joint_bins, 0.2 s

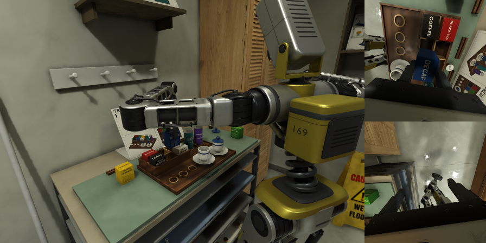R joints 128 95 -115 130 -84 102 -89, 289 -369 197, 0 0 -100, -81 -58 0, 110. L joints 87 79 -80 118 93 -96 150, 363 346 181, 0 0 -100, 93 36 0, 47. Torso joints 453. Base. Camera -416 545 501, 90 -30 -31, -32 -95 -4

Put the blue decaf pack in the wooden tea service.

128 128 128 128 128 128 128 254 123 137 126 129 123 134 133 106 128 128 128 128
